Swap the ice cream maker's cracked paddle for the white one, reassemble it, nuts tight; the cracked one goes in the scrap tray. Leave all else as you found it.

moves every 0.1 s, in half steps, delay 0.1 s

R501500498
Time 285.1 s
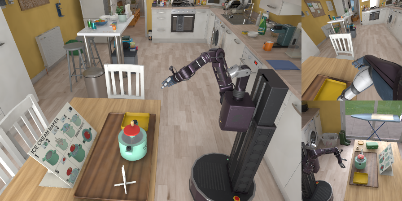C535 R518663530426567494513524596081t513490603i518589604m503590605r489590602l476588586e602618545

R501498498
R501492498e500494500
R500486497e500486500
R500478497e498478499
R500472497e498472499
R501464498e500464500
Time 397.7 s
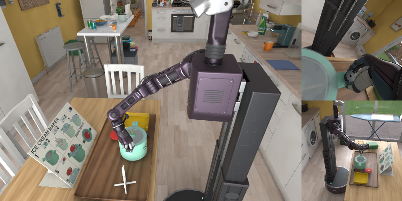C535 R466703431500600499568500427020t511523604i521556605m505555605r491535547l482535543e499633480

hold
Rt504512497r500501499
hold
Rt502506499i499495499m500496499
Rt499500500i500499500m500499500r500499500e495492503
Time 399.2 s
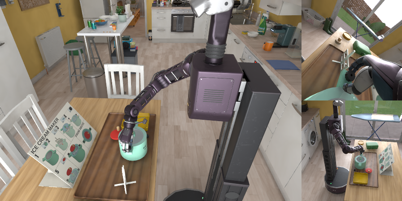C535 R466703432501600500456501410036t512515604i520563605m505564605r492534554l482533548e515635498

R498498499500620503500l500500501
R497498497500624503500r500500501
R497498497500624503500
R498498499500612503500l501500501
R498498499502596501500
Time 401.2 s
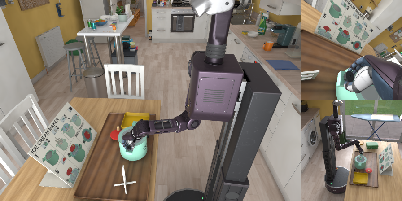C535 R466703432501600500418500557024t512520604i520557605m505557605r492534556l482533550e548666444

R501500498500494500500m500496500
R501500498500478500500t501505500i500498500m500499500
R501500498500454500500t501511498i500494499m500497498r500500498l500500498
R500500497500422500500t502516496i499492498m500494497
R498500499500396500500t500509498i499495499m500496498r500500497e489488632
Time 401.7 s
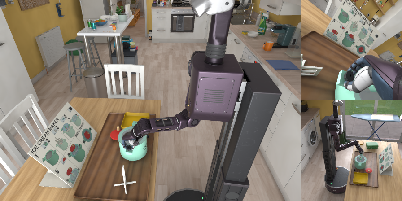C535 R466703432501600501407500537022t513522604i520557605m505555605r492534555l482533549e549666449

R498500499498380499500t500509498i499494499l501500498
R500500500498376499500t500510497m500495498r500500498
R501498498498378499500t500512497i499492498m500494498r500500498l500500498
R501500498497378497500r500500498l500500498
R501500498497378497500r500500498e407430570
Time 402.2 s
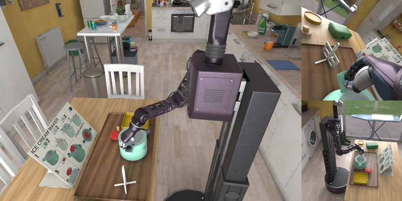C535 R466703432500600502420501440021t512523604i520557606m505555605r492534551l482533546e540658481

R502500501497378497500r500500498l500500498
R503498500498378499500r500500498
R503498500498376499500
R504500498498376499500e396450459
R504498498500378497500r500501499l500501499e385434450
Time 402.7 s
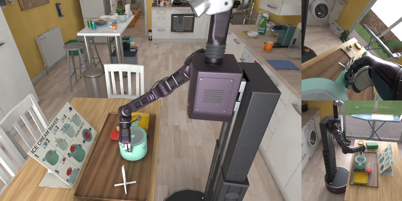C535 R466703432500600500512500401021t512523604i520557605m505555605r492534549l482533544e518645488

R502498501501398498500e401432450
R502498501501426498500e431450455
R502498501500460500500
Rt503512497r500501499l500501499
hold
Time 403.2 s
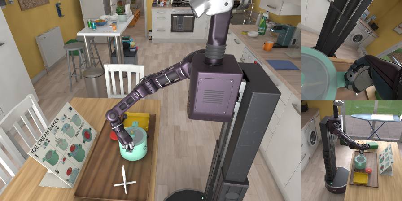C535 R466703431500600499571499429021t511522604i520556605m505555605r492535548l482534543e498632478

R503498503503500500500
hold
hold
Rt501506499i500496499m500496499e497494500
R502500501502504501500t499500500i500499500m500499500
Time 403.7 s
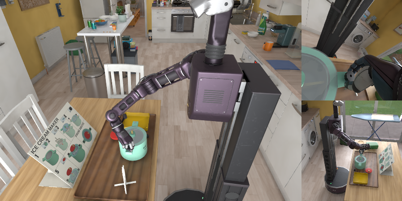C535 R466703431501600500571500430021t512522604i520556605m505556605r492535547l482535542e497632478

R502500501502524501500t500498500i500502500m500502500e505490522
R503500503500550500500t500496500i500504500m500504500
R503500503500582500500t501494500i500506500m500506500r500500501l500500501
R500500500502606501500t501495500i500505499m500506499r500498503l500499502
R501498498502614501500m501504499r500499505l501498505
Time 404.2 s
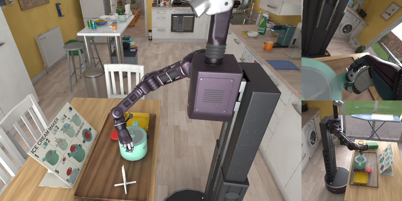C535 R466703432501600501538501407032t512517604i520562606m505562606r492535548l482535543e501631485

R501498496499610502500i500501500m501501500l500499503
R504498493497606503500r500500502e569526542
R502496491497606503500r500500502l500500501e587558521
R501496493499610502500i500499500m500499500e596578497
R498496496500616503500r500500503l501499503
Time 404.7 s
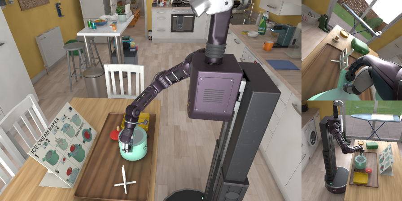C535 R466703432502600501449502414036t512515604i520564605m506564605r492534553l482533547e517636498

R498496496500624503500
R497496497500628506500
R496496499500622506500l500500501
R497498500502604504500
R497496497502588504500e530546400
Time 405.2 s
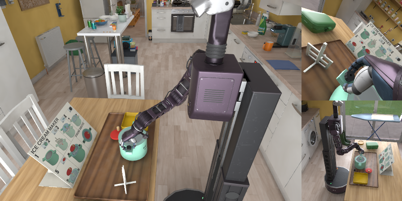C535 R466703432501600500400501496035t512515604i520563605m506563605r492534555l482533550e536656483

R495496496502580504500e555550350
R498496499500574503500e568542314
R506502502503564500500e556520328
R505502504503540500500
R502502504
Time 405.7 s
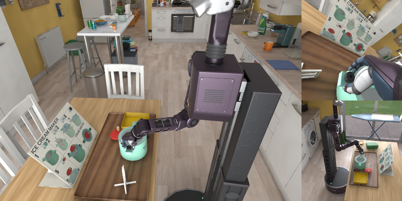C535 R466703431501600499415501553035t512515604i520563605m506563605r492534555l482533550e548666448

R500502506502506501500
R500500503
hold
hold
hold
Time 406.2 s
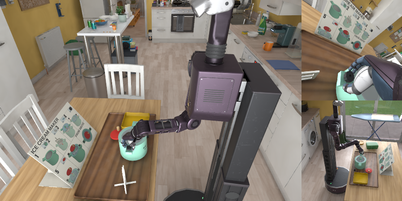C535 R466703432500600500418500557035t512515604i520563605m506563605r492534555l482533550e549666444

Rt500504500i500495500m500495500
R498500499500498500500
R500498497t500504500i500495500m500495500
Rt500504500i500495500m500495500
R500498497500498500500i500495500m500495500
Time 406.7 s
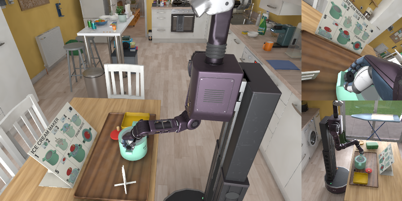C535 R466702431500600500417500556026t512519604i520558605m506558605r492534555l482533550e548666444

R500500497t500503500i500495500m500495500
Rt501501500i500498500m500499500
R501500498500496500500t501508498i499496498m500497498r500500499l500500499
R503500497500478500500t502513497i499494498m499495497r500500497l500500498
R500500497500454500500t501514496i499493497m499493497l501500498
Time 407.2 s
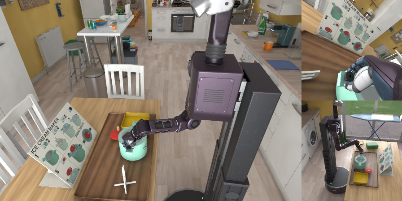C535 R466702431500600500416500554021t513521604i520556605m506555605r492534555l482533549e549666444

R500500497500422500500t501514497i499491498l501500498e496496604
R500500497500394500500t501513497m500493498r500500498l501500498
R500498497500380500500r499500498l500500498
R500498497498378499500r499500498l500500498
R500500497498376499500
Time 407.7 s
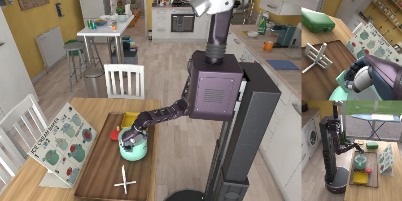C535 R466702431500600501402500478020t512523604i520555606m505555605r492534551l483533546e546664469

R501500498498376499500r500501498l500501498
R501500498498378499500
R500500500500378497500e407440529
R500500500500378497500r500501498l500501499
R501500498497378497500
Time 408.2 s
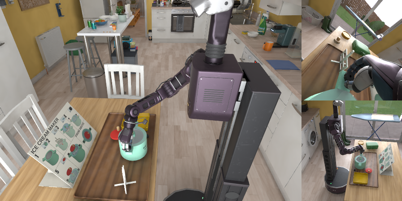C535 R466702431500600501472501404020t512522604i520555606m505554605r492535549l482534544e525647491

R503498497497376497500e398454456
R503498497498380499500e391438450
R501498498500398500500e405436451
R500498500500426500500e432450456
R500498500500458500500
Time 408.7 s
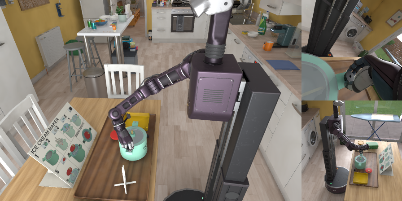C535 R466702431500600500563500422020t512522604i520555606m505554605r492535547l482534543e502635481

hold
hold
hold
Rt500507499i499496499m500497499e496492502
R500500500502506501500t501500500i500499500m500499500
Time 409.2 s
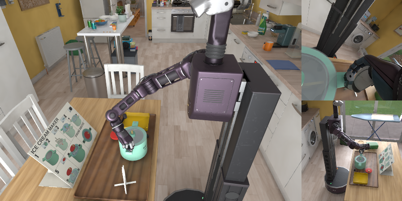C535 R466702431500600500572499430020t512522604i520555606m505554605r492535547l482534543e497632478

R502500501502524501500t500498500i500502500m500502500e505490522
R503500500500550500500t500496500i500504500m500504500
R503500500500582500500t500493500i500508500m500508500r500500501l500500501
R501500498500608500500t500495500i500507499m500508499r500499503l500499503
R501498498502614501500i500503500m500504500
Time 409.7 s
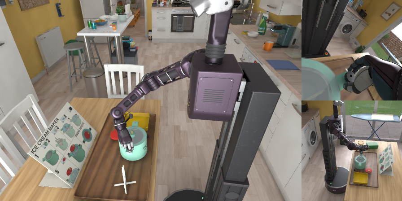C535 R466703432500600501539501408032t512517605i520562606m505561606r492535548l482534544e501631485

R503498497499612502500r500499505l501499505
R504496493497608503500i500499500e573532543
R502496491496608502500r500500504e590562521
R502498494499612502500r500500502e598580496
R500498497500618503500l500500501
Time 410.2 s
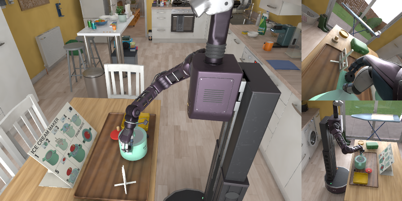C535 R466703431501600501448501414036t512515604i520563605m505564606r492534554l482533549e517637498

R497496497500624503500r500500501
R497496497499626504500
R498496499500616506500
R498496499502596504500
R498496499502580504500
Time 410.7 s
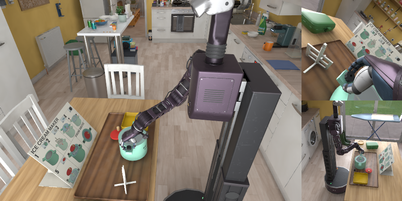C535 R466702431501600500400501497036t512515604i520563605m505564606r492534555l482533550e536657483

R495496496500570503500e545544378
R497496497500568503500e566542331
R503500500503566500500e564526316
R506502502503548500500e536506373
R503502503503524500500
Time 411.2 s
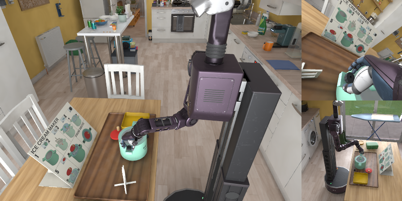C535 R466702431500600499414501551036t512515604i520563605m505564606r492534555l482533550e547666450

R500502506
hold
hold
Rt500505500i500495500m500494500
R500500500
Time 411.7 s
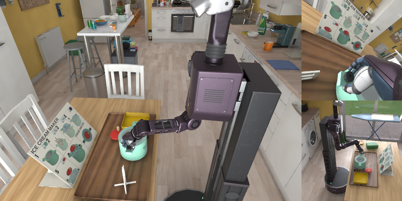C535 R466702431500600500417500556035t512515605i520563605m505563606r492534555l482533550e549666443

R500502503t500505500i500495500m500494500
R499502504500498503500t500505500i500495500m500494500e500500516
Rt500504500i500495500m500494500
R500500500500498500500t501500500i499494500m500494500
Ri499500500m500494500
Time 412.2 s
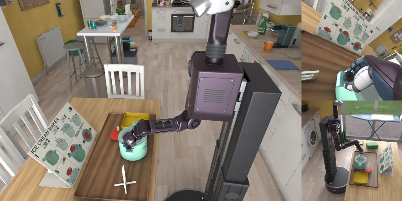C535 R466702432499600500417499555022t512520605i521556606m505553606r492534555l482533550e549666445

R501500498500494500500t500505499i499497499m500498499
R501500498500478500500t500512497i499494498m500496497r500500499l500500499
R501500498500454500500t500516496i499492498m500495497r500500497l500500498
R500500500500422500500t500512497i499493498l501500498
R500500500500396500500i499492498l501500498e486486632
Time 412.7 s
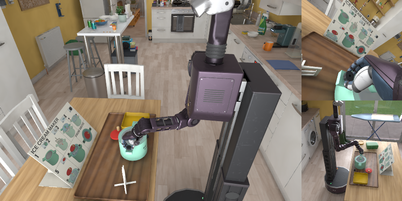C535 R466703432500600500407499536019t513522604i520556606m505552606r492534553l482533549e550666450

R501500498500382500500t500512497m500494497r500500498l501500498
R501500498500376500500t500513497i499490498m500493497r500500498l500500498
R501500498498376499500t500514496i499490497m500492497r500500498l500500498
R503500500500376497500t501514496r500500498l500500498
R504500501500376497500r500500498e407428570
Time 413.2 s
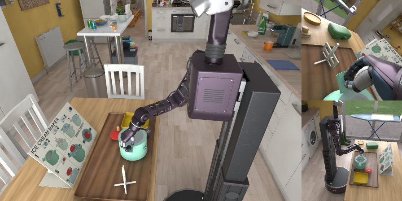C535 R466703432499600501420500440019t512523604i520556606m505553606r492534551l482533546e540658482

R504500501500378497500
R504500501500378497500i498489497m500491496r500501498l500501499
R505498504501378498500
R506498502498376499500e401456459
R506498502498380499500e394438452
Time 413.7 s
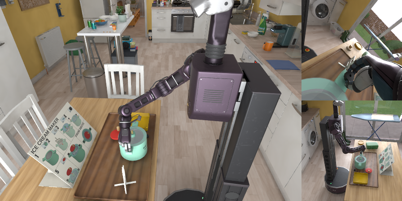C535 R465702431499600501512501401019t511523604i520556606m505554606r492535548l482534544e517644489

R505498504501398498500t504513497r499501499l500501499e404434453
R503498505503426500500e430446459
R502498507503458500500
hold
hold
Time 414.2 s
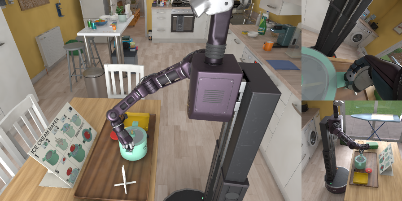C535 R466702431499600499570500429019t511523604i520555606m505553606r491536547l482535543e498632479

hold
Rt502507498i499495498m500495498
R502498507503504500500t500499500i500499500m500499500e496490507
R502498507503522500500t500498500i500502500m500502500e500486521
R502500507500544500500t500496500i500504500m500504500
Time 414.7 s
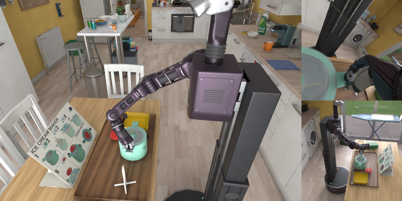C535 R466702431500600500569500428021t510522604i520557606m505555606r491536547l482535543e498631479

R503500505500572500500t501492500i500507499m500509499r500500501l500500501
R503500503500594500500t501494500i500507499m500508498r500497503l500500503
R500500500500608500500t502497500i500504500m500507499r500499505l501498504
R501500498500610500500i500501500m500501500r500499503l500499502
R502498494499608502500i500499500r500500502l501498503e564518548
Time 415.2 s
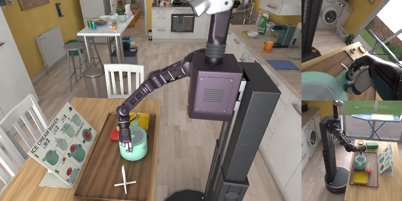C535 R466703433500600501505501400037t512515604i520565605m505566605r491534551l482534546e507632492

R504496493499604502500m500498500r500500502l500499503e583550526
R502498494499606502500i500499500l501499502e592574502
R500500497500610503500r500500502l500500502
R497498497500612503500r500500502
R497498497500612503500
